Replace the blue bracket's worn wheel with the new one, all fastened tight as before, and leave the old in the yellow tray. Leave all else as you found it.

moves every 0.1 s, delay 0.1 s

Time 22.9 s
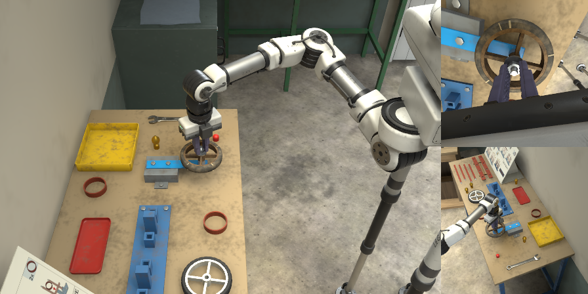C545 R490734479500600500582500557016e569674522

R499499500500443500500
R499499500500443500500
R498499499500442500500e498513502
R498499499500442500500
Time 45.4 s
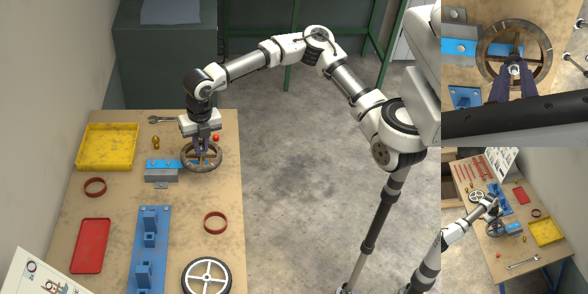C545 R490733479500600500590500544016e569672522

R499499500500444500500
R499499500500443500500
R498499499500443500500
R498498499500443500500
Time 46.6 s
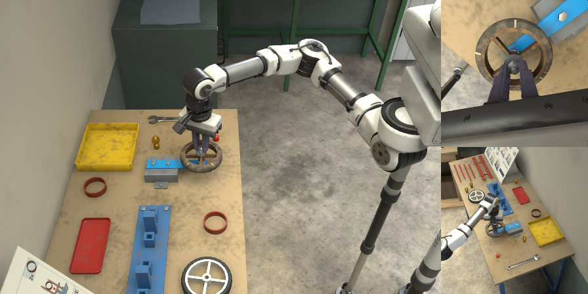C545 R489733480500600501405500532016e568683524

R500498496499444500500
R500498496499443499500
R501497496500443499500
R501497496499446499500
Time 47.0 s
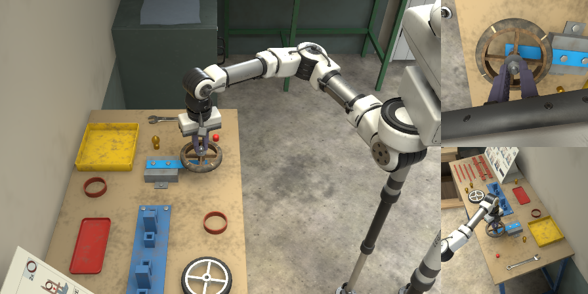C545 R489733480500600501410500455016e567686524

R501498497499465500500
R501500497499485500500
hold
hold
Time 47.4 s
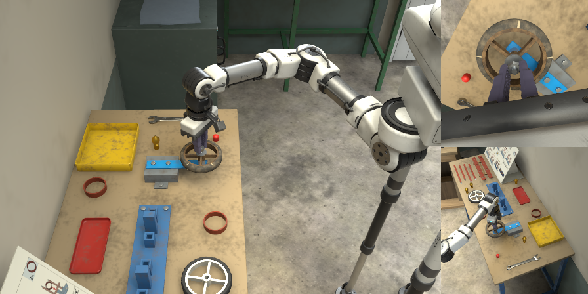C545 R489732479499600500444500417016e567687524

R501495498
R501490498
R501486497
R501488497500504499500e501486498
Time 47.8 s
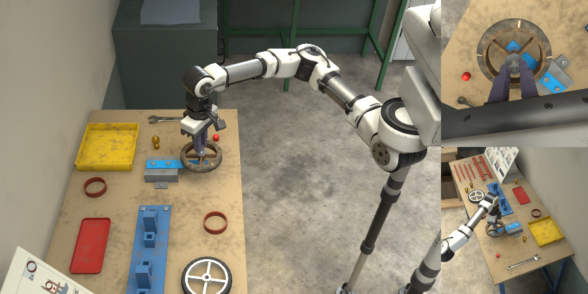C545 R489731479499600500444500417016e567686524

R501492498500522499500e502480497
R500497500500542500500e505482499
R500499500500553501500
R500500499500553500500
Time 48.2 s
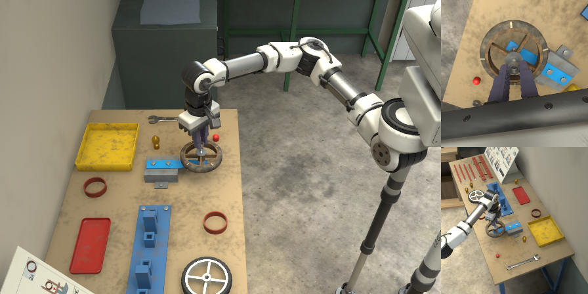C545 R489727479500600500423500436016e567680523

R498496491500539500500
R495495481500523500500
R492500469500517501500
R490509461500519500500
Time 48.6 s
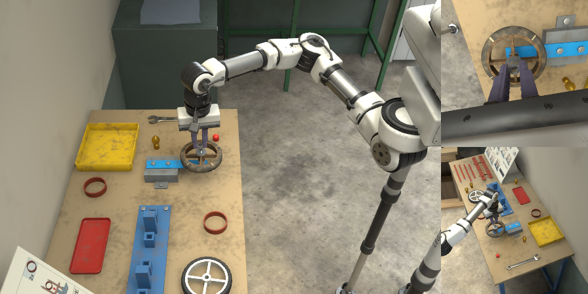C545 R488726475500600500401500486016e566676521

R490519458500520500500
R490526461500520500500
R492533467499520501500
R493538473499521501500
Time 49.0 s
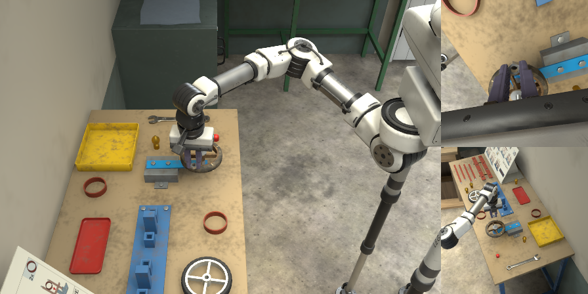C545 R485733459501600501401500514016e556677514

R495542481500520501500
R497542487500519500500
R499534493500514500500
R499525498500509500500
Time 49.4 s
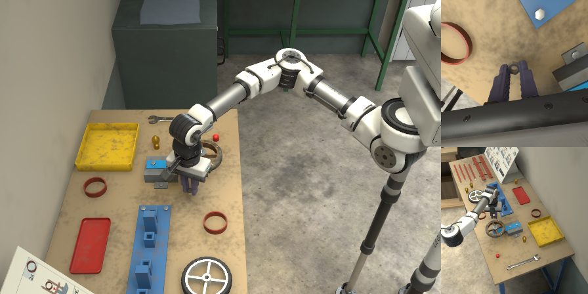C545 R483749451500600500409500541016e550683510

R500516500
R500512500
R500507500
hold
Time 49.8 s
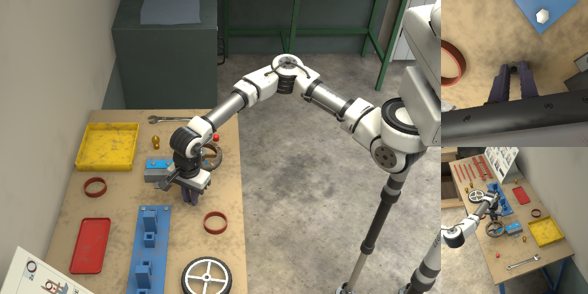C545 R483757450500600500412500548016e549687510

hold
R500502500500500500514
hold
hold
hold
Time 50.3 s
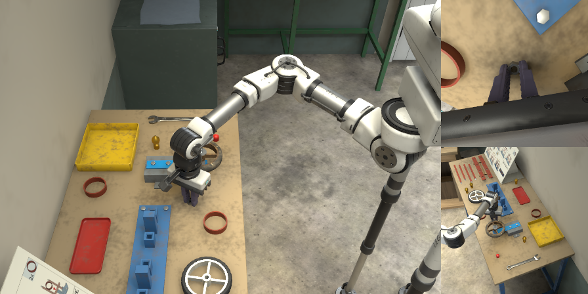C545 R483757450500600500412500548021e549687510

R501501500500500500500
hold
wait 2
R500493500500502501500
R500486500501505503515
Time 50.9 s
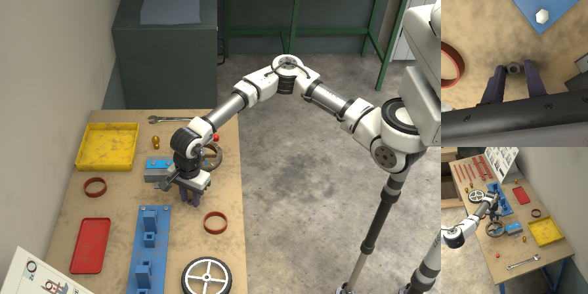C545 R482757450500600500412500548030e550687510

R499479501502510507500
R499479502502513510500
R498479504501515512500
R498479505500515512500
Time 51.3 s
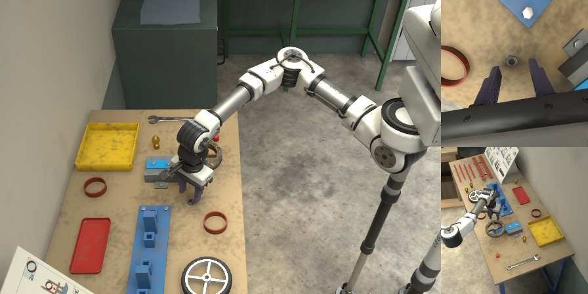C545 R482750451490599503421490560045e552682512

R499479506500516512500
R500479507500516511500
R501480509499515512500
R501481510498515512500
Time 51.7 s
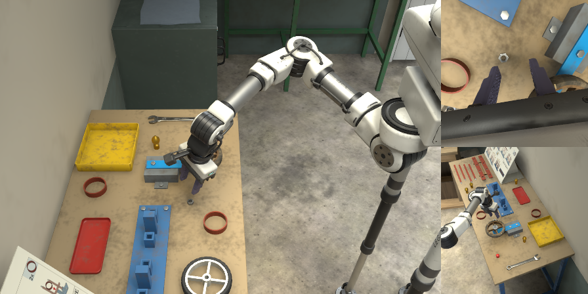C545 R482741453474596506439479576045e558676515

R502482512497515512500
R501482512497515513500
R502483514497514513500
R503483514496514513500
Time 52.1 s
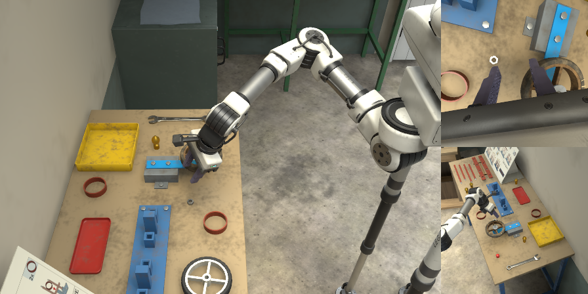C545 R482734458459591510461473588045e565671519

R504485515495514513500
R504486516495513513500
R504488517495513513500
R504489518494513513500
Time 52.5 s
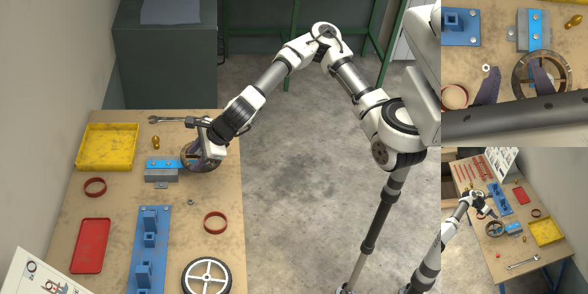C545 R484727464446583513483474595045e574670524

R505491519493512513500
R505493520493512514500
R506496520493512514500
R506500520492511513500
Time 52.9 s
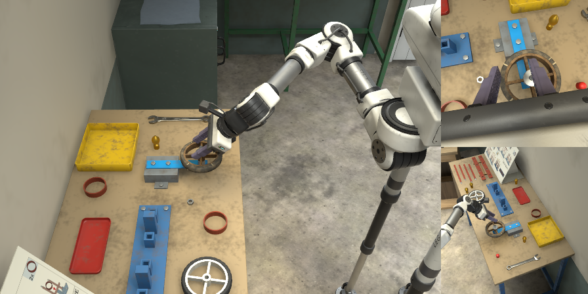C545 R486724472433573516504482598045e584672529

R505505518492510513500
R503509514492510513500
R502510508494507511500
R501508504496505507500
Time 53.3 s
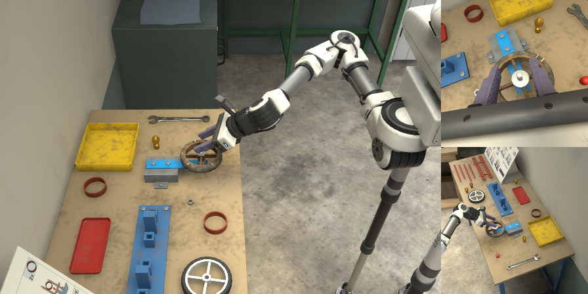C545 R488726478424562518520496598045e592682534

R500504501
R499502500499501501500
R500501500
hold
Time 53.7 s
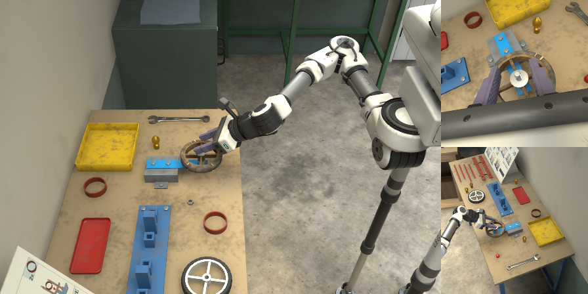C545 R488728479421559519523500597045e594687536

hold
hold
R500507501
R500513501
R500515501
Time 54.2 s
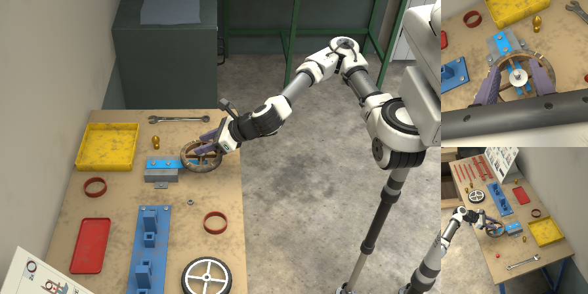C545 R488729479422559519523500597045e594688536

R500511500
hold
R500502499
hold
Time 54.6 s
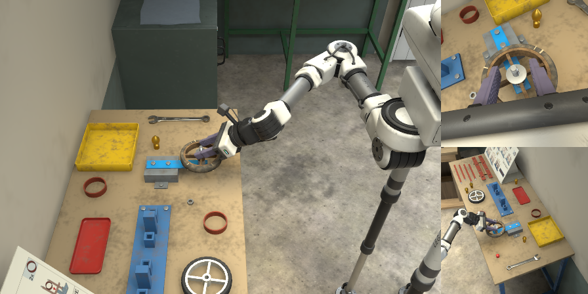C545 R488733479422559519523500597045e594691536

R500500500500500500460
R500500500500500500460
R500500500500500500460
hold
R500500500500500500465
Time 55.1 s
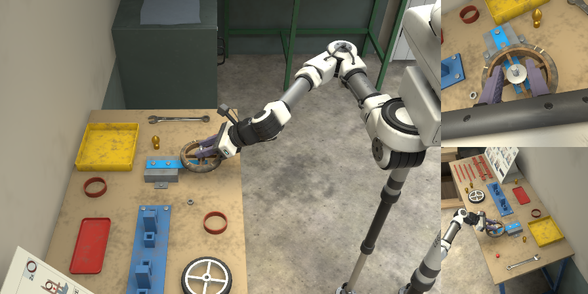C545 R488733479422559519523500597029e593691536

hold
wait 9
R500491500
R500483500
R501477501
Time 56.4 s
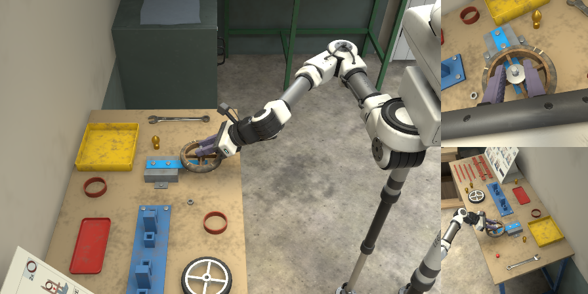C545 R488731479422559519523500597028e594691536

R503477504500501500500
R512480516500502500500e523486503
R521487530500503500500e540491505
R528502540500504500500e552504507
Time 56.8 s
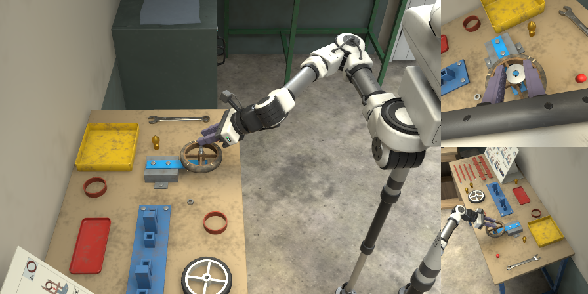C545 R491723483422559520525500597028e597685536

R529519541500504500500e552515505
R524537535500505500500e541525504
R519548526500505500500e528532502
R512553516500504500500e514537501
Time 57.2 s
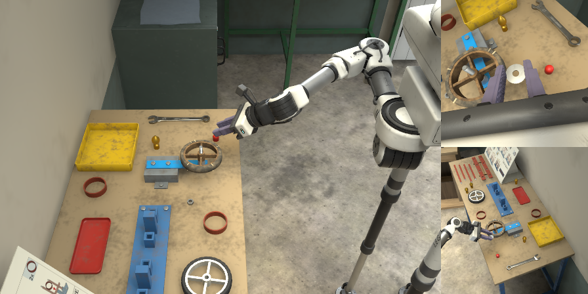C545 R501732498423559525531500595028e617690538

R507553510500504500500
R503542505500503500500
R502530502500502500500e499522498
R501519501e498512498
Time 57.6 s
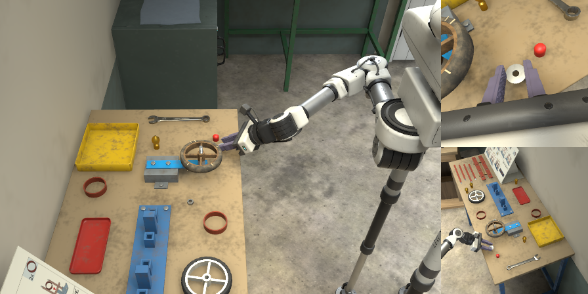C545 R504751502424559528535500594028e621705538

R500513500e498506499
R500507500e499504499
hold
hold
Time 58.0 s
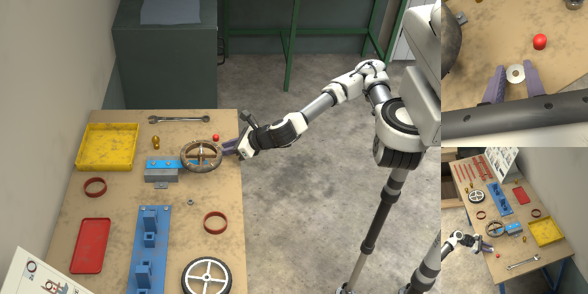C545 R504755502424559529536500593028e621708538

hold
R500501500500500499517
hold
hold
hold
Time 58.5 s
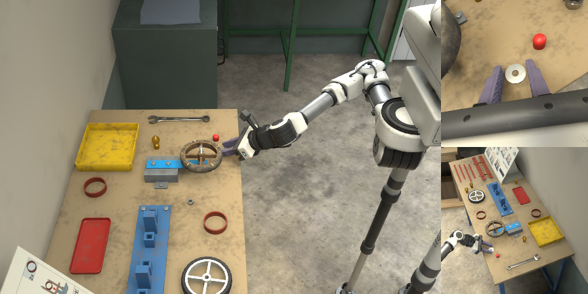C545 R504755502425559529536500593042e621708538

hold
hold
R499488499
R499474499500499501490
R498458498500498501500e502470502
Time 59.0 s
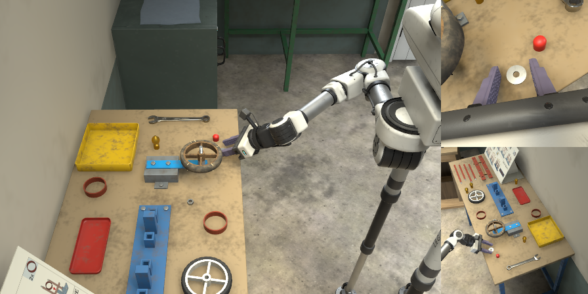C545 R504752502425559529536500593045e621708538

R497449496500497501500
R494444491500496501500e497459500
R492447487500496501500e492463498
R486452479501496501500e481465498
